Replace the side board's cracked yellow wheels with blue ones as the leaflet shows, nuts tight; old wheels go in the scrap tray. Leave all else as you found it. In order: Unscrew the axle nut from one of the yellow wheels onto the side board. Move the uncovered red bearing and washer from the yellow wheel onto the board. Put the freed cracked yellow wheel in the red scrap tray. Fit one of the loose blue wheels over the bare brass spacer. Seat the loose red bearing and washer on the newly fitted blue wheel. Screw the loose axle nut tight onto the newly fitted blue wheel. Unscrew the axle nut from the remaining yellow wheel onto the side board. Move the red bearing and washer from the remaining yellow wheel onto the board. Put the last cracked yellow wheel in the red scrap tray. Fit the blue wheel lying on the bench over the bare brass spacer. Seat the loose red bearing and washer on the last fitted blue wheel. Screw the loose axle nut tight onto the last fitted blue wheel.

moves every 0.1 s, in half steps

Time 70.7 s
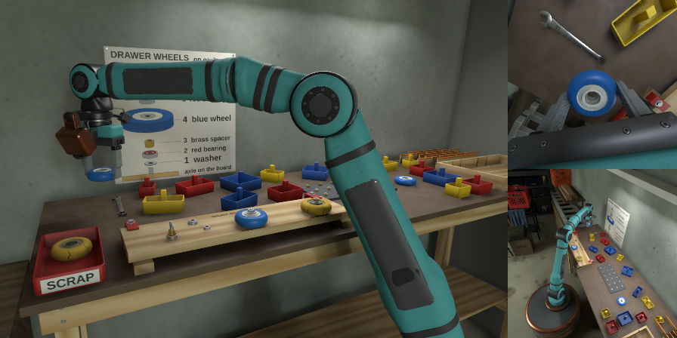C513 R404554461500600500598500479075

R607490406500432500500
R606496405500428500500
R607496405498428500500
R608496404498428500500
R608496406498430500500
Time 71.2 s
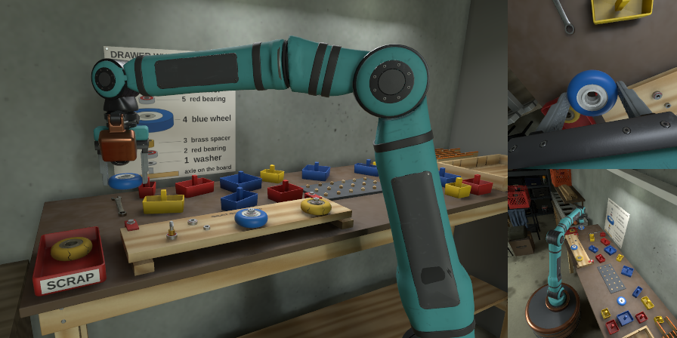C513 R426553440499600500595501531075

R607496404501430498500
R608498406501436498500
R605500406500442500500
R601510410498458499500
R591520420498472499500
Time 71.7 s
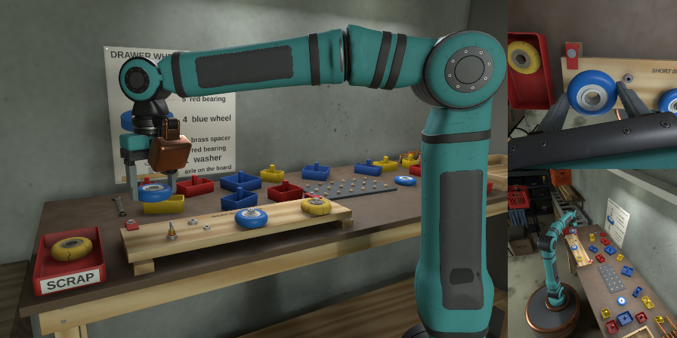C513 R448554420499600501572500570075

R567528440
R542530463
R520522484
hold
hold
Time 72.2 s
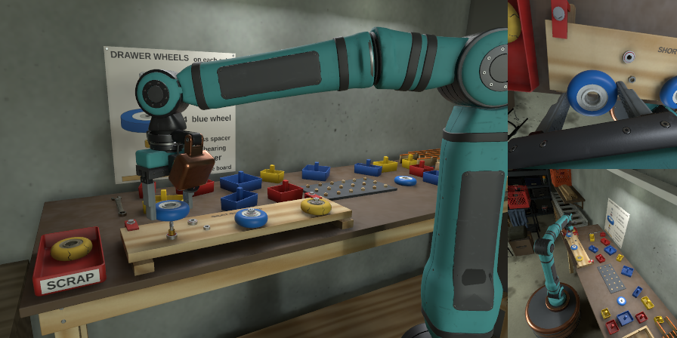C513 R457559412500600500568500574075

hold
hold
R501508499
R503520497
R503530497
R503532500
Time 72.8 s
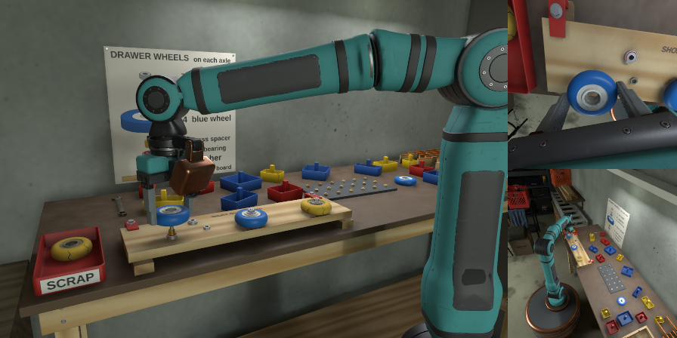C513 R457562412500600500568500574075

R503528500
R503526500
R503522500
R503520500
R503518500
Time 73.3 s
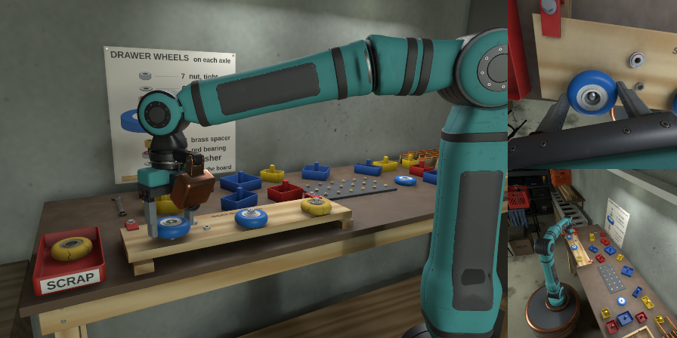C513 R457568412500600500568500574075

R501518499
hold
hold
R503500500
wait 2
R503500500500500500514
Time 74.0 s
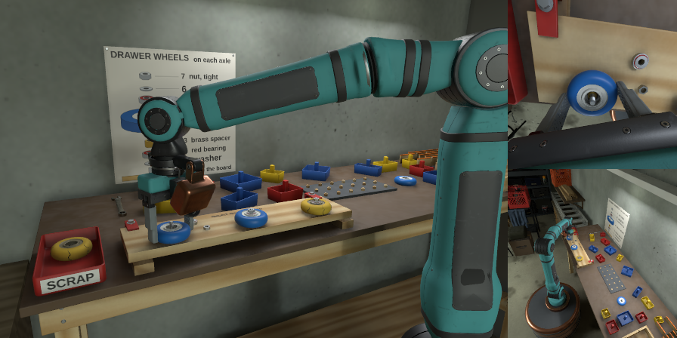C513 R457571412500600500568500574075

hold
hold
hold
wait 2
R501484499
R503470500
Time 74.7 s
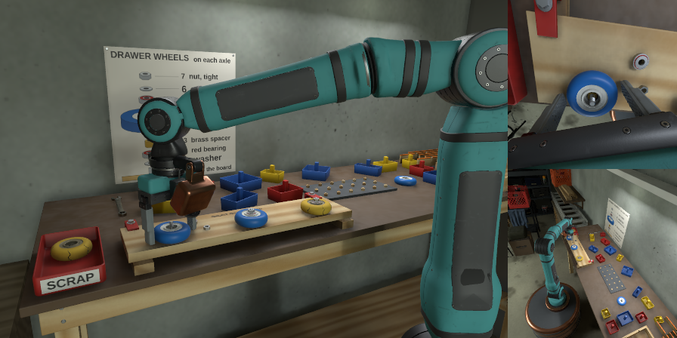C513 R457571412500600500568500574089

R504454504
R508448514500500500460
R518454540500500500460
R527466568501500501460
R536486586501500501470
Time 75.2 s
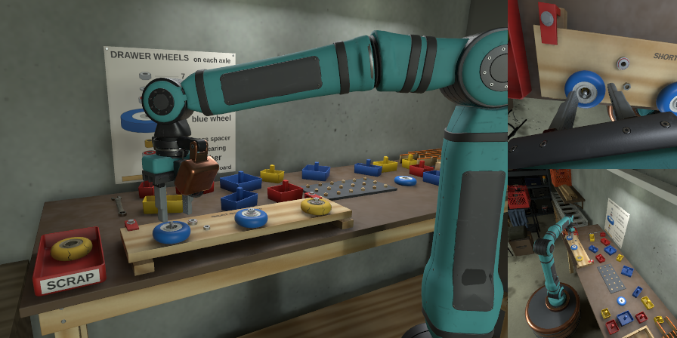C513 R459562418500600500568500574049

R536502589
R528518569500500500500
R518524543
R509518519
hold
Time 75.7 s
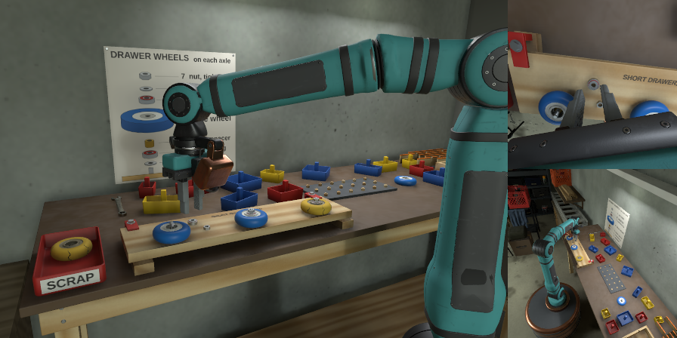C513 R464565431500600500568500574027

hold
R503498500
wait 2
R503506500
R503514500
R503522500
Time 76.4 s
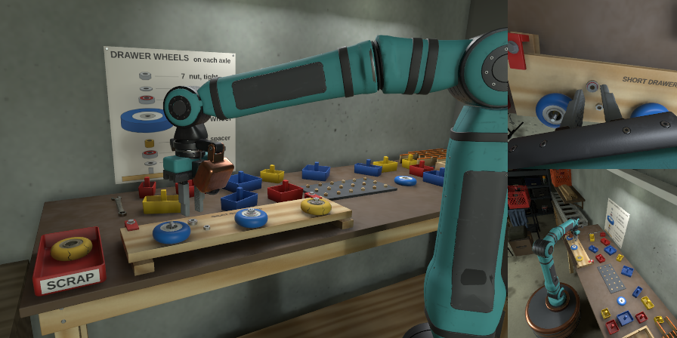C513 R464567431500600500568500574027

R503526500
R501526499
R501522499
R501514499
R503504500
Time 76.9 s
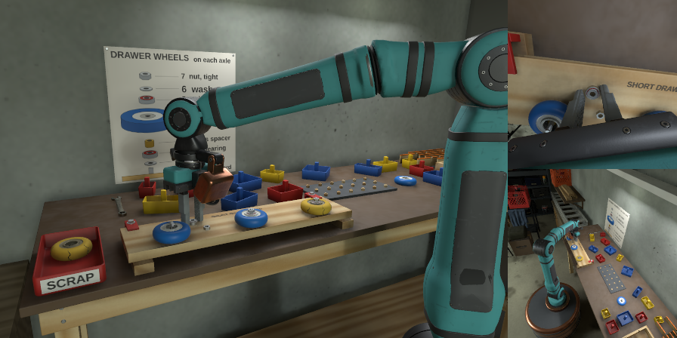C513 R464572431500600500568500574027

hold
hold
R503496500500500500497
R503498500500500500496
hold
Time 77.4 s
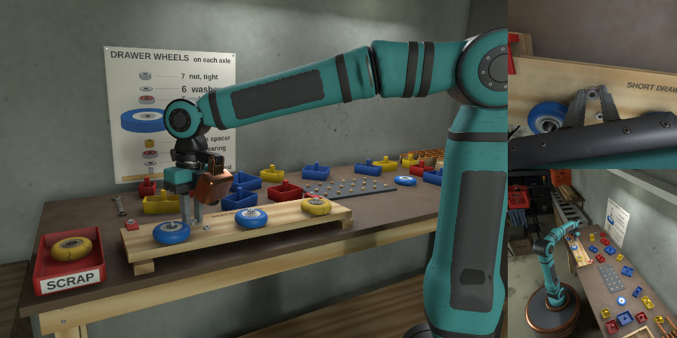C513 R464572431500600500568500574023

R501498499500500500497
hold
hold
hold
hold
R503484500500500500490
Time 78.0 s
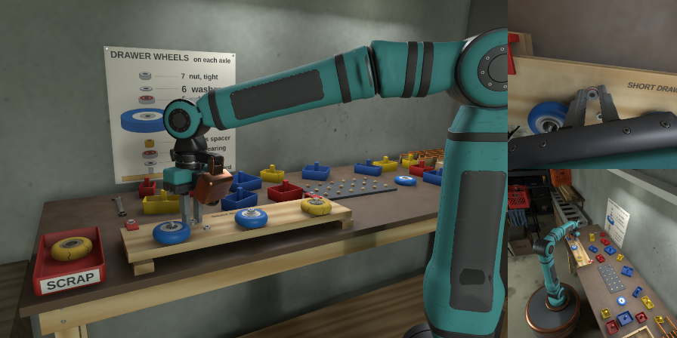C513 R464572431500600500568500574021

R503470500500500500490
R502450496500500500490
R499438487
R490440466
R483448443
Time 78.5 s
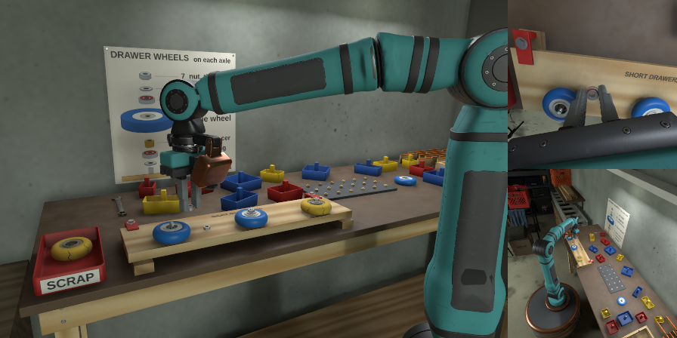C513 R463562428500600500568500574021

R474468421
R471482412
R475494425
R482496445
R491498470
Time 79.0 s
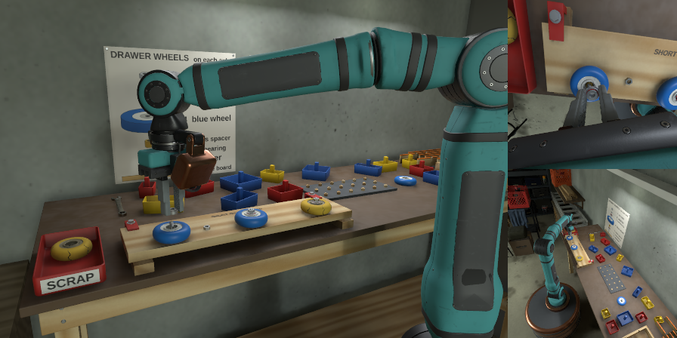C513 R457559413501600500568499574021

hold
hold
hold
R504508499
R504518499
R504524499
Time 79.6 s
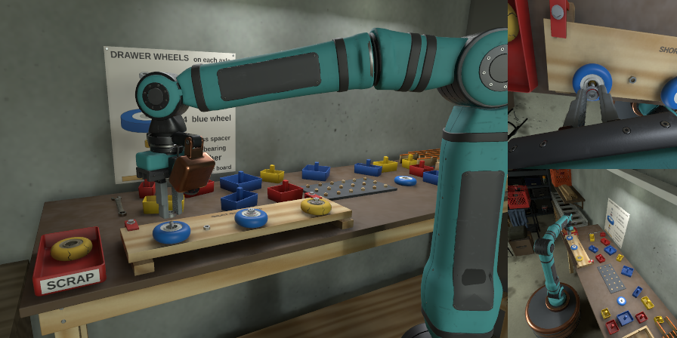C513 R457561412501600500568500574021

R503520500
R503516500
R503514500
hold
hold
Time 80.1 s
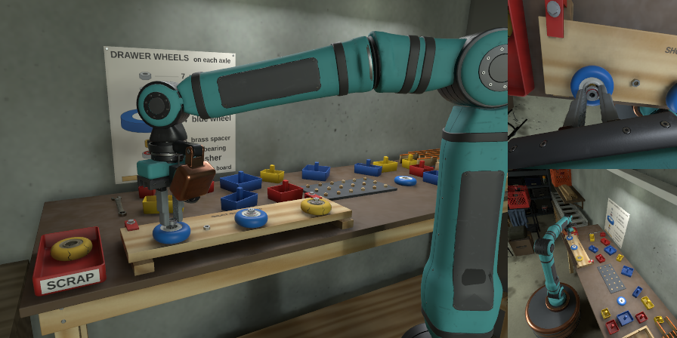C513 R457564412500600500568500574021

hold
R503502500
R503500500500500500510
R503498500500500500506
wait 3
R501492499
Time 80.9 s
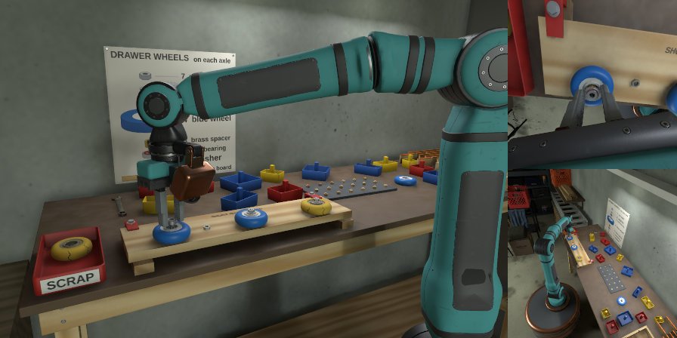C513 R457564412500600500568500574027

R501486499
R503482500
R503482500
R503486500
hold
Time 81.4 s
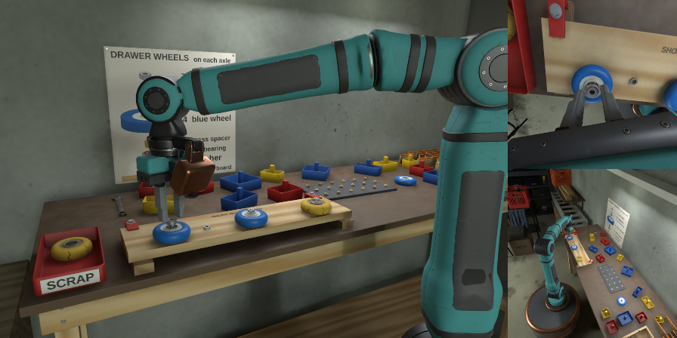C513 R457562412500600500568500574027

hold
R503498500500500503486
hold
hold
R503496500500500500500
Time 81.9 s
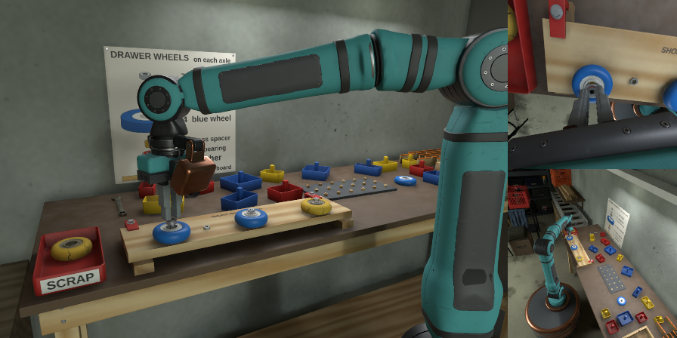C513 R457562412500600500568500574013

hold
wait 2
R501504499
R501510499
R503516500
R504516499
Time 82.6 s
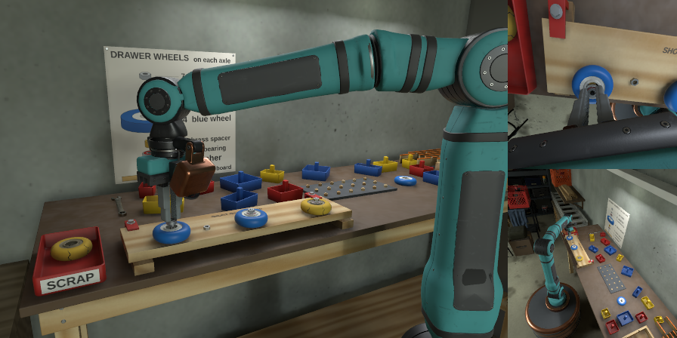C513 R457562412499600500568500574013

R504522499
R504526499
R503528500
R503528500
R503522500
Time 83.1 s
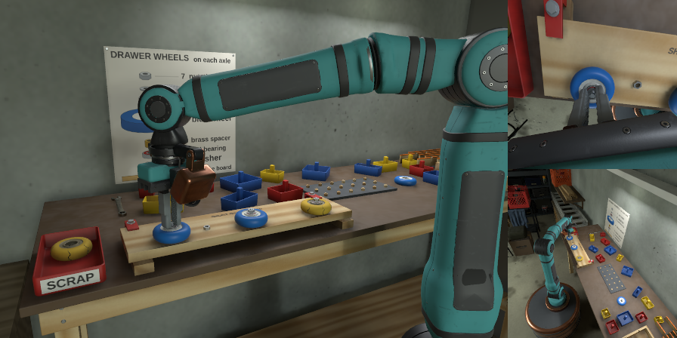C513 R457566412499600500568500574013

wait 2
R503502500
R503488500
R508478503
R517468509500500500515
R537470523
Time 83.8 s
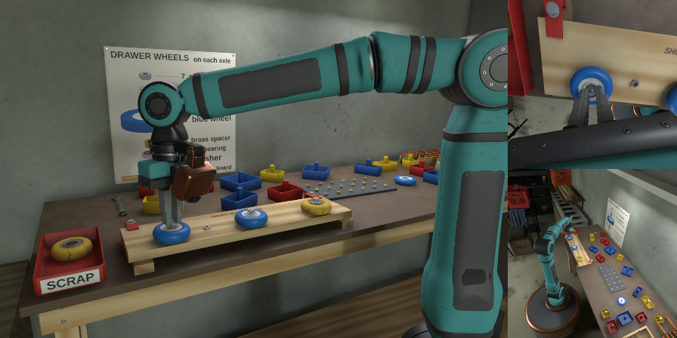C513 R458564413500600500568500574015

R558478539
R576494553500498500500
R580508554
R563520542
R540524526
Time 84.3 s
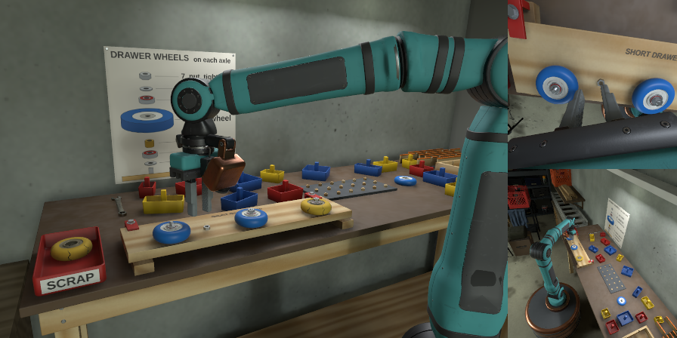C513 R471563422499600499567501574028

R519518512
R508510506
hold
hold
hold
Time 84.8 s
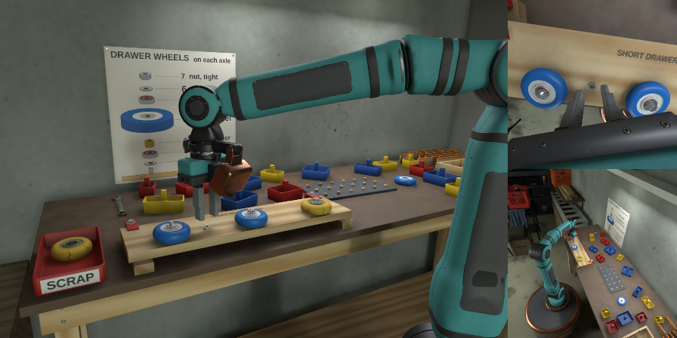C513 R473566424500600500567500574028

R501504499500500500493
R501512499
R501522499
R503526500
R503526500
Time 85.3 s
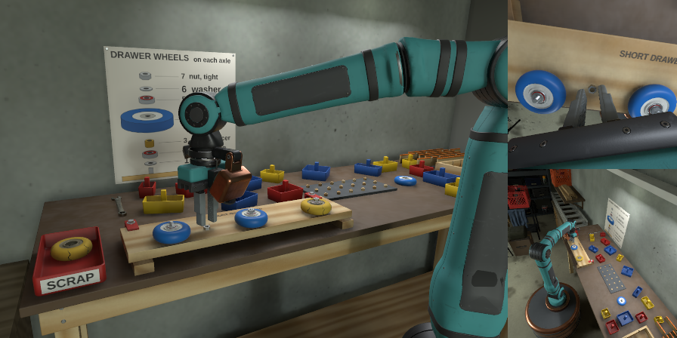C513 R473570424500600500567500574021

R503524500
hold
R501506499
hold
R501498499500500500479
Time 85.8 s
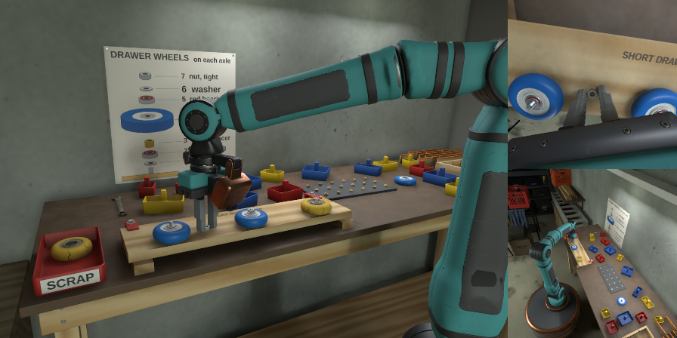C513 R473572424500600500567500574021

R503498500
hold
hold
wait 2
R501486499500498500500
R501470499500496500500
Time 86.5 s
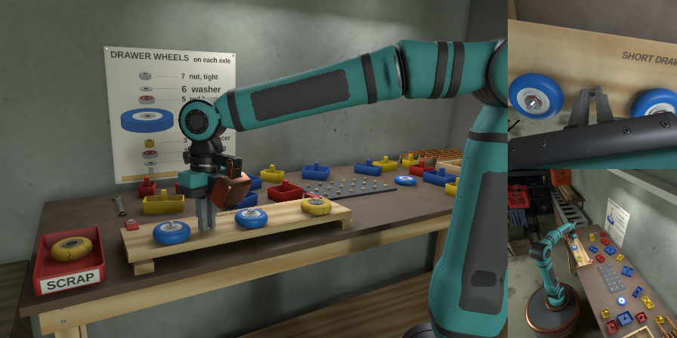C513 R473572424500600500567500575012

R500450497500488500500
R493438493501480501500
R475440480501470502500
R453450463500466500500
R436470450500464500500
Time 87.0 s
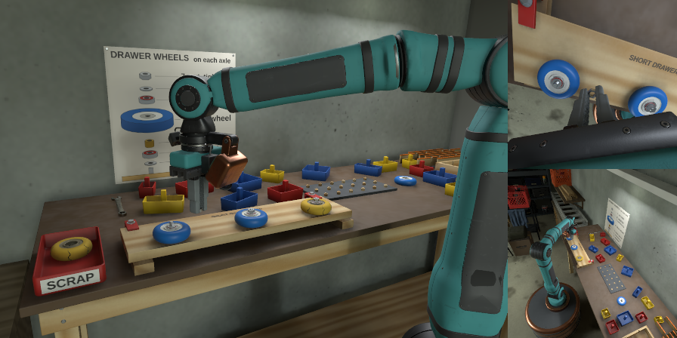C513 R468561420500600500552500585012

R429484446500466500500
R441492453500470500500
R456496466500478500500
R477498480
hold
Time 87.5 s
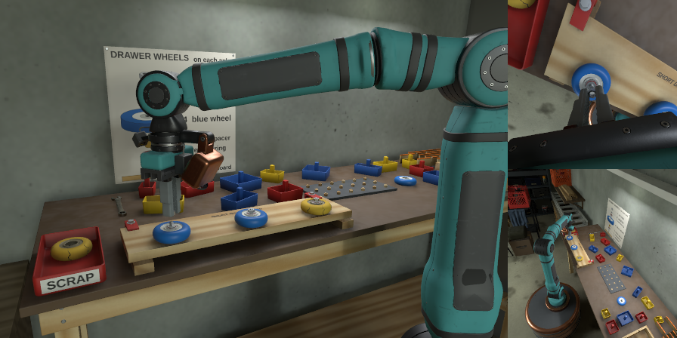C513 R457560412500600500537499593012

R501496497499498503500
hold
hold
R502498499500500500500
hold
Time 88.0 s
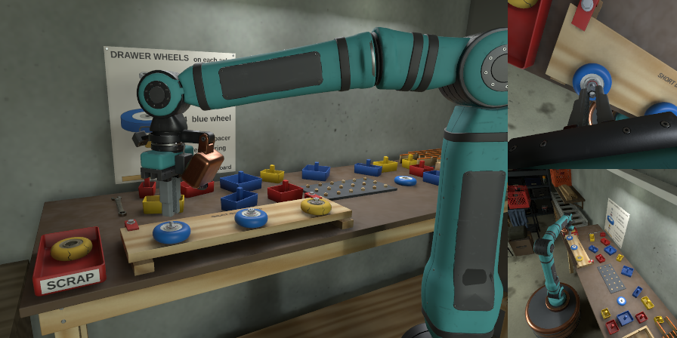C513 R457560412500600500536500593012

R502500499
R502506499
R502512499
R502518499
R504518499
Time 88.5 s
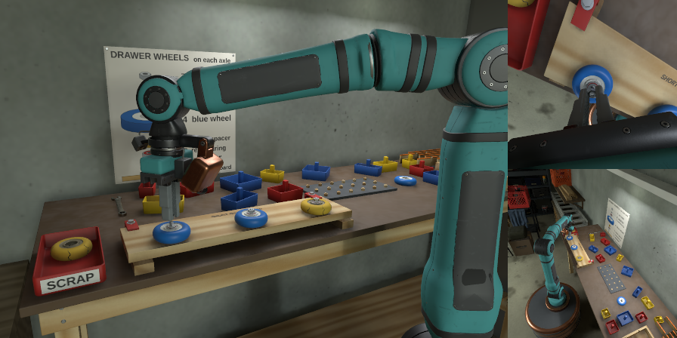C513 R457562412500600500536500593012

R504516499
R504512500
R503508501
hold
hold
R502502499500516500500
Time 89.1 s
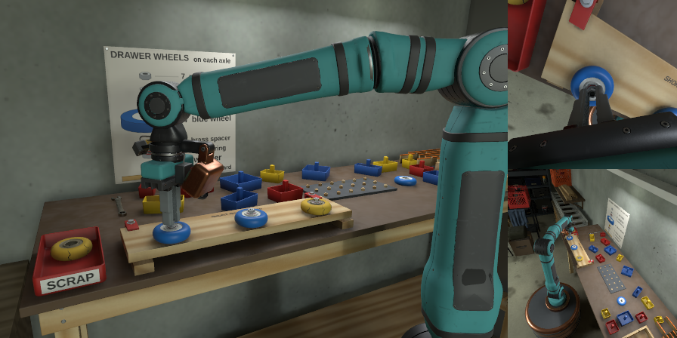C513 R457564412500600500536500593012

R502502499500538500500
R502502499500574500500
R502502499500606500500
R502502499500628500500
R503502500500638500500
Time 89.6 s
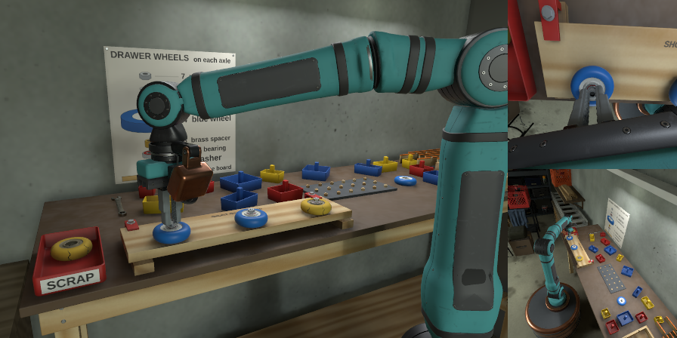C513 R457564412500600500579500561012

R503502500500640500500
R503502499500642500500
R502502499500642500500
R502500500500642500500
R502500500500640502500
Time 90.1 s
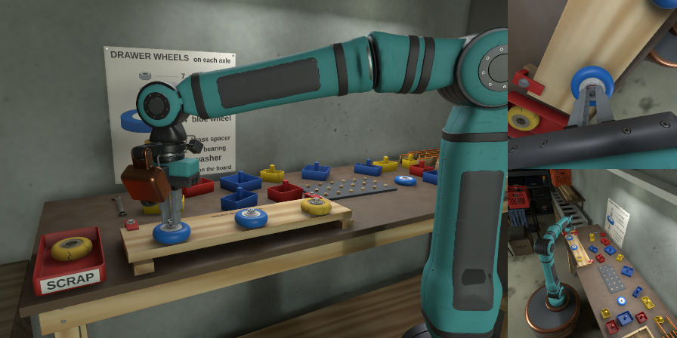C513 R457564412500600500593500463012

R502500499501640502500
R502500499501640502500
R503500500500642500500
R503500499500642500500
R503500499500640500500
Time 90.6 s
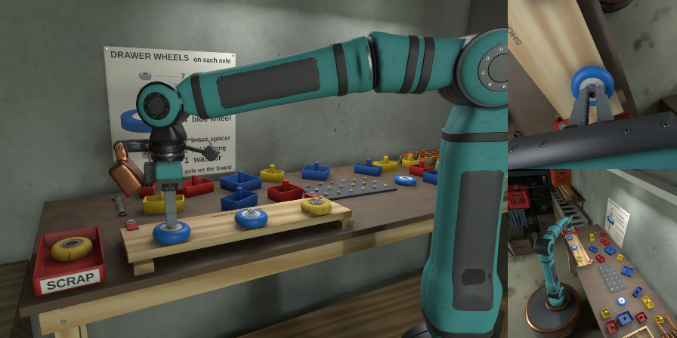C513 R457564412500600500516500401012

R502500498500640500500
R502500500500640502500
R502500500500642502500
R502500499500642500500
R502500499500642500500
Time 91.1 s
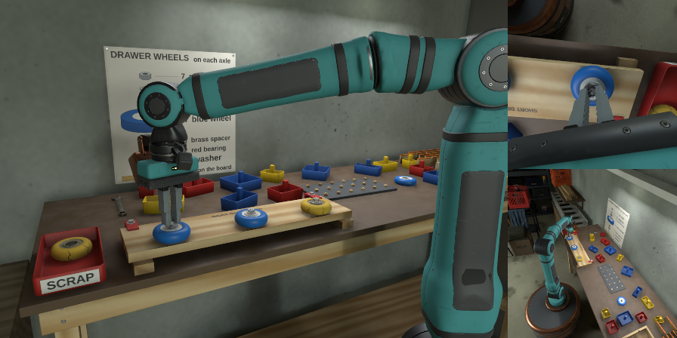C513 R457564412500600500424500435012

R503500500500640500500
R503500499500640500500
R502500499500640500500
R502500498500640500500
R502500500500636500500
